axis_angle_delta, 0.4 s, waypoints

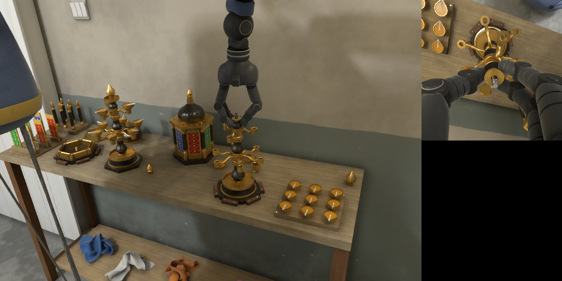R 664 -218 254, 2 5 -100, -50 87 4, 14, tips 0 -19 176, 15 19 178, -15 16 178. Camera -69 -799 643, 65 62 -44, 67 -74 -6

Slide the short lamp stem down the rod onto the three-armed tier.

position: 0.0 0.0 0.0; gripper: 1.6; thumb: 0.0 -0.2 0.0; index: 0.0 0.2 0.0; middle: 0.0 0.2 0.0
